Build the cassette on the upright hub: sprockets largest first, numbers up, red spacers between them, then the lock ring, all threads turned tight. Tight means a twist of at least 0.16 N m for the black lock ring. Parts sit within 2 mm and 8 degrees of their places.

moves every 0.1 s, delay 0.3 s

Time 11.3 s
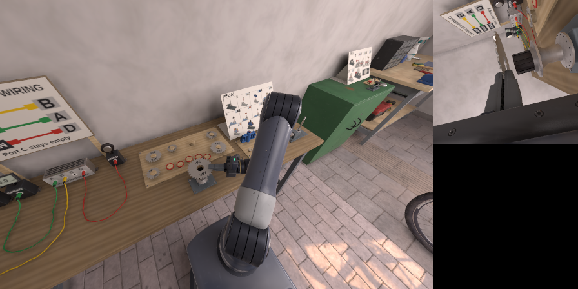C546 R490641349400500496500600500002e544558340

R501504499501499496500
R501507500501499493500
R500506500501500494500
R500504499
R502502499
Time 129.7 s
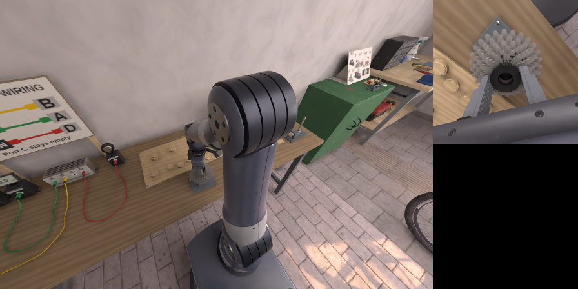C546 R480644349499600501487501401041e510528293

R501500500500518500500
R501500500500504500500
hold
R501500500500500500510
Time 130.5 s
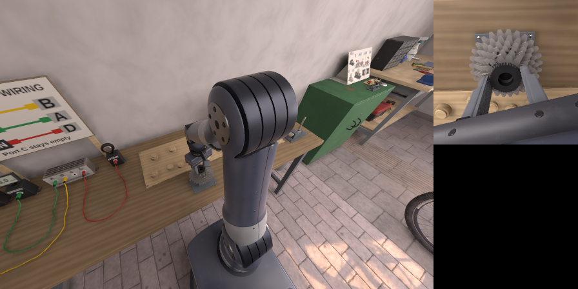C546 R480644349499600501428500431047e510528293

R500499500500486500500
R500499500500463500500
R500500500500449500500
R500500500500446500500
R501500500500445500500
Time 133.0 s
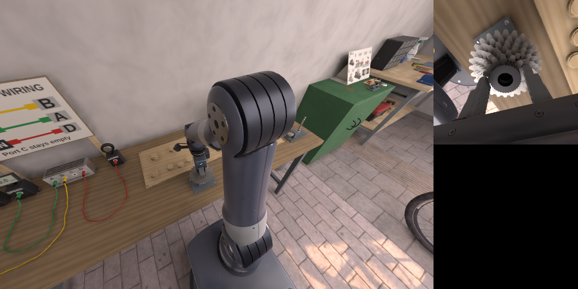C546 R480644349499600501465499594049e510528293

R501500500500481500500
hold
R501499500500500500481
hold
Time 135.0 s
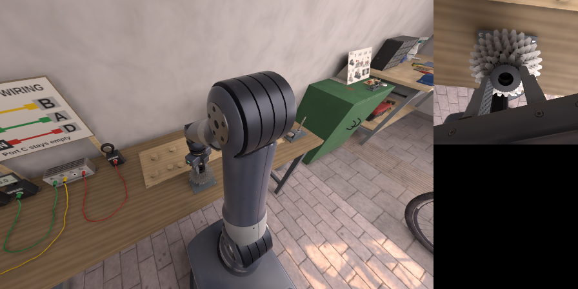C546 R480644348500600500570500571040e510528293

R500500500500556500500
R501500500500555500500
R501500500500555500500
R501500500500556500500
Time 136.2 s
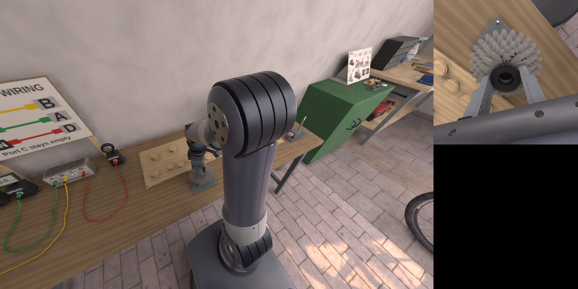C546 R480644349499600501487501401040e510528293

R501501500500519500500
hold
hold
R501501500500499500510
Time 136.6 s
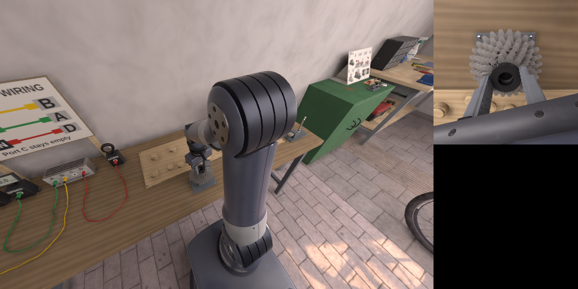C546 R480644349499600501428500431040e510528293

R501501500500499500509
hold
hold
R500499499500495500500
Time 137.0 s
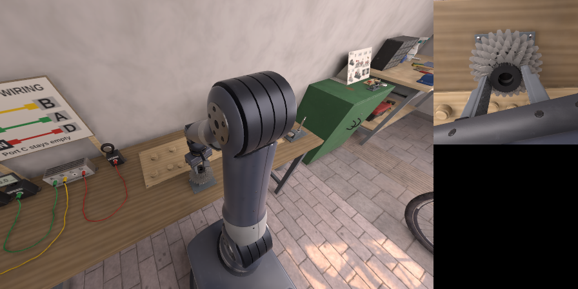C546 R480644349499600501427500432049e510528293

R500499500500475500500
R501499500500456500500
R501500500500447500500
R500500500500445500500
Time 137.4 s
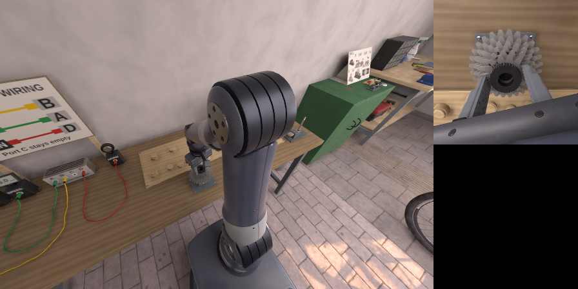C546 R480644348499600501433500426049e510528293

R500500500500445500500
R501499500500445500500
R501499500500445500500
R500499500500445500500
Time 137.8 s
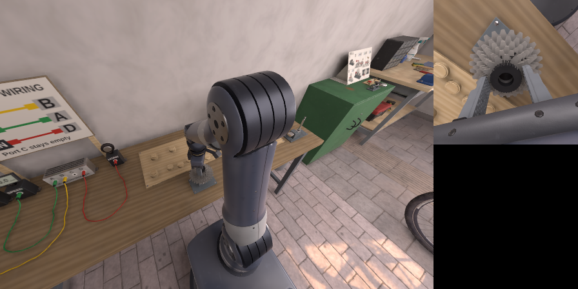C546 R480644349500600501505501400049e510529293

R500500500500445500500
R501500500500445500500
R501500499500445500500
R501499499500445500500
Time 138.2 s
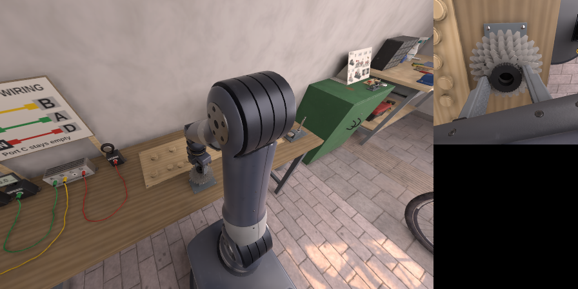C546 R480644349500600501577501436049e510528293

R500499500500445500500
R500500500500445500500
R500500500500446500500
R501500500500445500500
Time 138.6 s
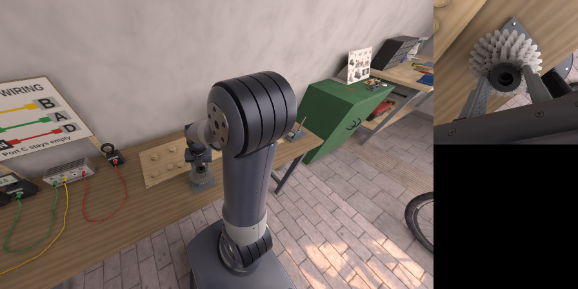C546 R480644348500600501599500514049e510528293

R501499500500445500500
R501499500500445500500
R500500500500445500500
R500500500500445500500
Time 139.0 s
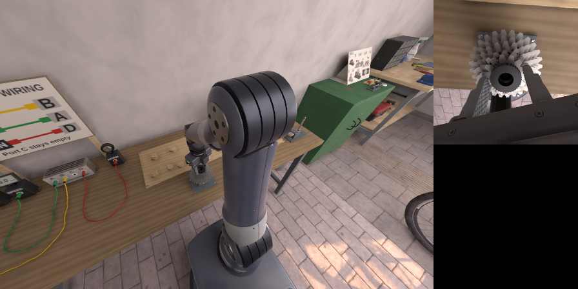C546 R480644349499600501557500582049e510528293

R501500500500445500500
R501499500500446500500
R501499500500446500500
R500500500500451500500
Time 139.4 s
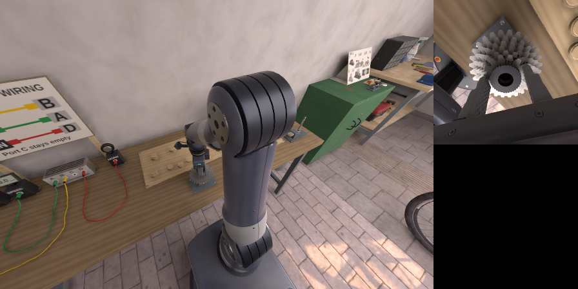C546 R480644349499600501478499597049e510528293

R500500500500470500500
hold
hold
R501500499500500500481
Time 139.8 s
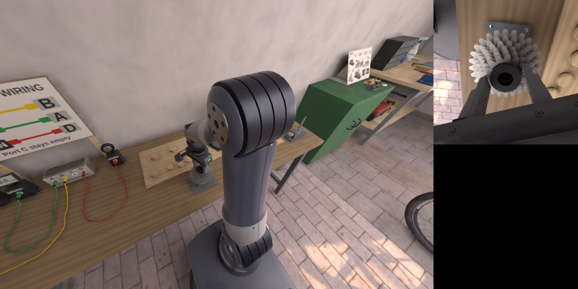C546 R480644349500600500421499561049e510529293

hold
hold
hold
R501499500500506500500
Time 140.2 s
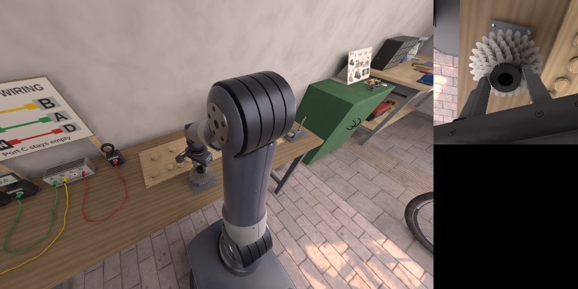C546 R480644348500600500415500553044e510528293

R501499500501526500500
R501499500501545500500
R501499500500553500500
R501499500500555500500
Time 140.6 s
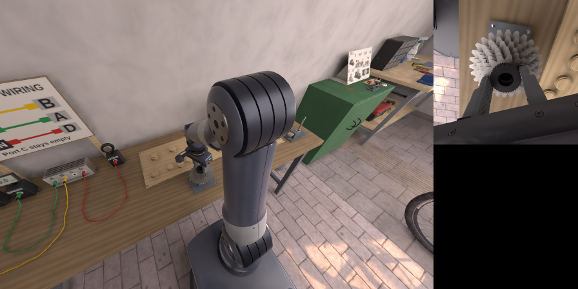C546 R480644348500600500420499561041e510528293

R501499500500555500500
R501499500500555500500
R501499500501555500500
R501499500501555500500
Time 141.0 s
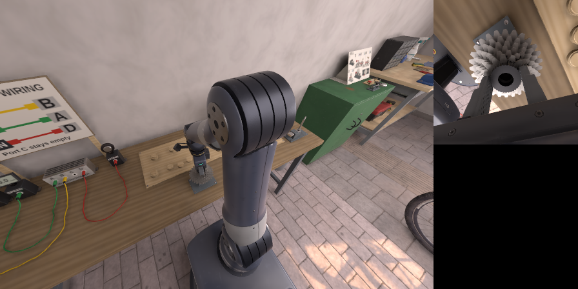C546 R480644348500600501487499599041e510528293

R501499500500556500500
R501499500500555500500
R501499500500555500500
R501499500500555500500
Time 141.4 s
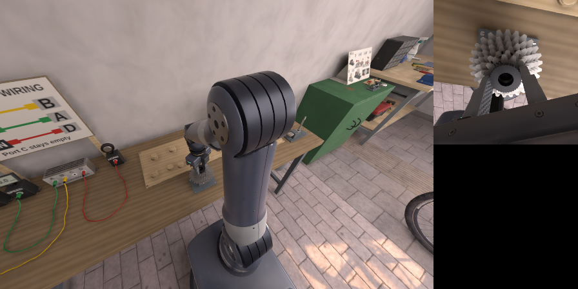C546 R480644348500600501565500576041e510528293

R501499500500555500500
R501499500500555500500
R501500500500555500500
R500500500500555500500
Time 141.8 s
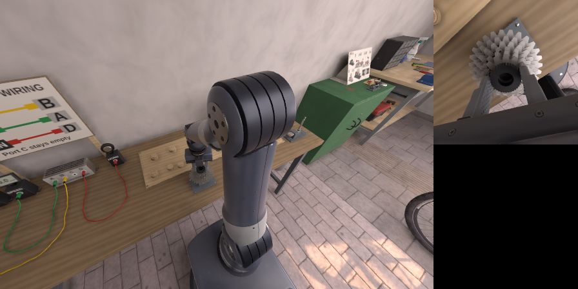C546 R480644349499600501600501504041e510528293

R500500500500556500500
R500500500500552500500
R500500500500537500500
R500499500500522500500
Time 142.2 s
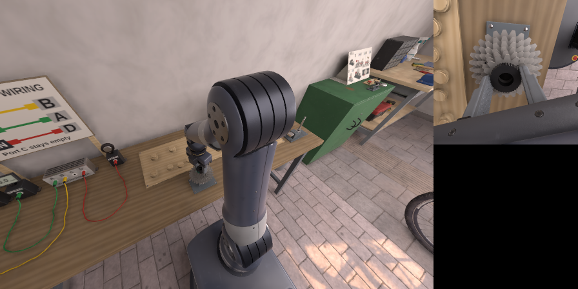C546 R480644349499600501577501436041e510528293

R500499500500515500500
R500499500500514500500
R500499500500515500500
R500499500500515500500
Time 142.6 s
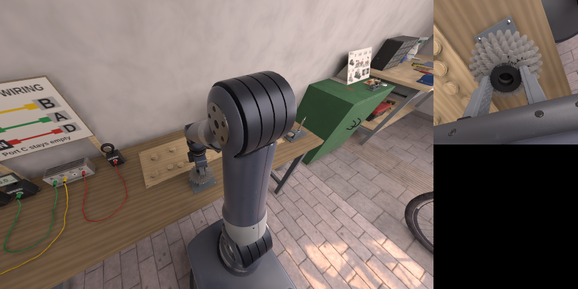C546 R480644349499600501527501404041e510528293

R500499500500514500500
R500499500500514500500
R500499500500515500500
R500499500500515500500
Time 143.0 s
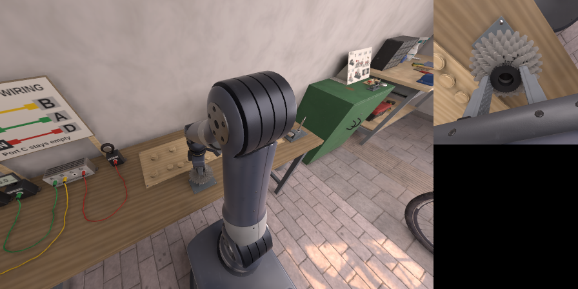C546 R480644348499600501508501400041e510528293

R500499500500515500500
R500499500500514500500
R500499500500510500500
R500500500500499500500
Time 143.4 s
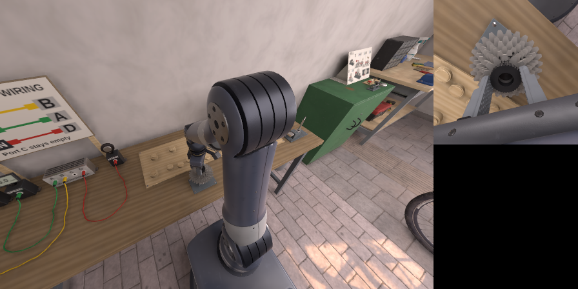C546 R480644348500600501484501401041e510528293

hold
hold
hold
hold
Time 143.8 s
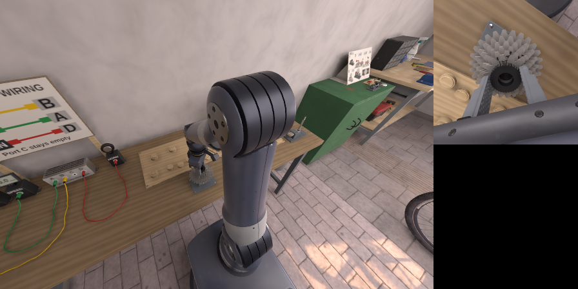C546 R480644348500600501475501403041e510528293

R500500500500499500515
hold
hold
hold
R501499500
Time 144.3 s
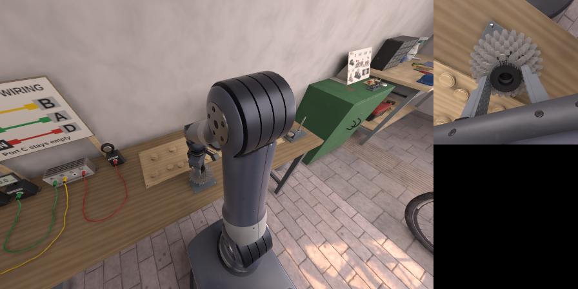C546 R480644349500600501477501403050e510528293

R501494500
R501486499
R502475497
R504466494
R506462490
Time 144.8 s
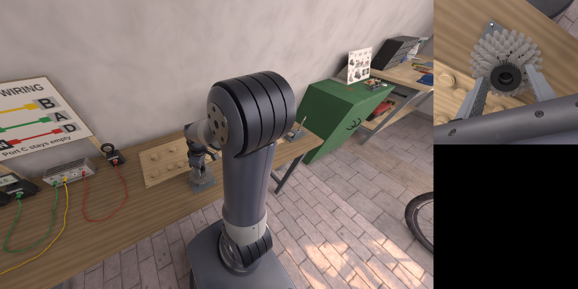C546 R480643349500600501477501403056e510528293

R508463486
R509470485
R507480487
R504490492
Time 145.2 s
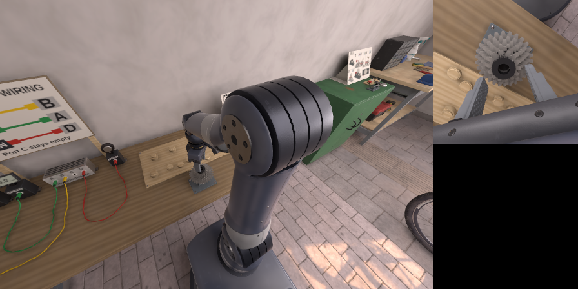C546 R481630346500600501477501403056e516526283

hold
R501500500
hold
hold
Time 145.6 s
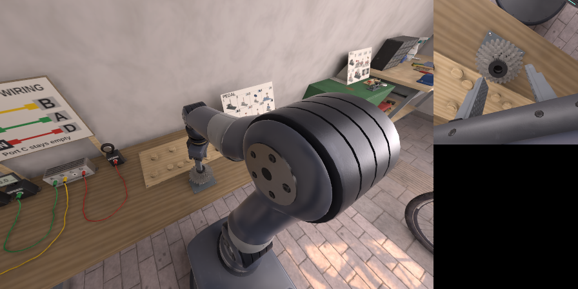C546 R484620341500600501477501403056e521526273

hold
hold
hold
hold
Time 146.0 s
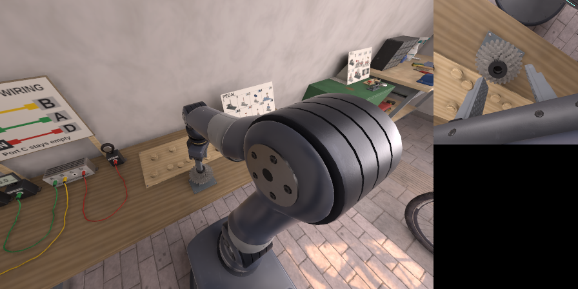C546 R484620341500600501477501403056e521526273

hold
hold
hold
hold
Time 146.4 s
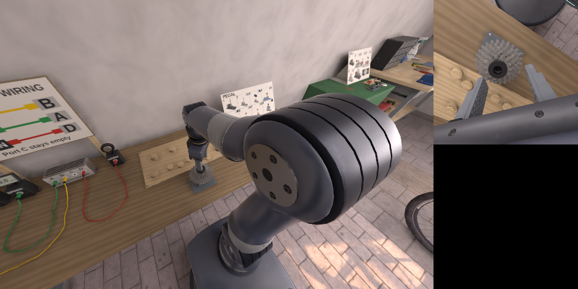C546 R484620341500600501477501403056e521526273

done
